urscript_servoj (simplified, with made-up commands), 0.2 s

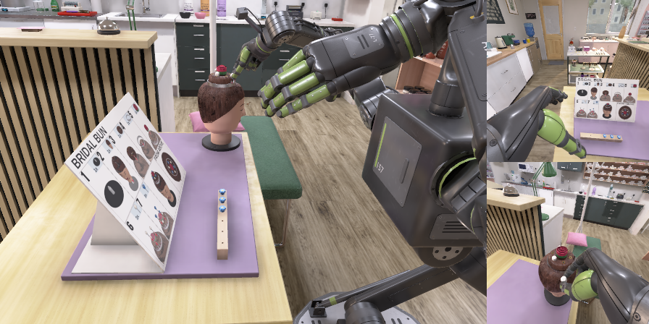R joints 150 65 -120 116 70 -111 132, 437 -416 1033, 51 -7 -86, 0 -100 8, 1, tips 15 36 124, 16 59 125, 6 44 67, -10 42 59, -21 40 54. L joints 120 52 -52 123 92 -103 105, 357 148 1140, 30 -53 -80, -92 -37 -10, 96, tips 15 12 123, 21 -106 124, 4 -106 125, -13 -107 122, -28 -104 102. Torso joints 230. Base. Camera 471 631 1285, -6 -88 -47, -100 5 3
right: servoj([2.6117, 1.1339, -2.0996, 2.0327, 1.2151, -1.9311, 2.2994])
right: rq_move(254)
right: set_thumb([0.015, 0.036, 0.124])
right: set_index([0.016, 0.059, 0.125])
right: set_middle([0.006, 0.044, 0.067])
right: set_ring([-0.010, 0.042, 0.059])
right: set_little([-0.021, 0.040, 0.054])
left: servoj([2.0896, 0.9089, -0.9049, 2.1426, 1.6005, -1.7962, 1.8385])
left: rq_move(0)
left: set_thumb([0.015, 0.012, 0.123])
left: set_index([0.021, -0.106, 0.124])
left: set_middle([0.004, -0.106, 0.125])
left: set_ring([-0.013, -0.107, 0.122])
left: set_little([-0.028, -0.104, 0.102])
set_torso([0.230])
set_base([0.000, 0.000, 0.0000])

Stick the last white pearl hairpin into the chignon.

right: servoj([2.6652, 1.1953, -2.1300, 2.0471, 1.1309, -1.9230, 2.3662])
right: set_thumb([0.016, 0.041, 0.123])
right: set_index([0.017, 0.053, 0.123])
left: servoj([2.0905, 0.9081, -0.9051, 2.1418, 1.6004, -1.7970, 1.8383])
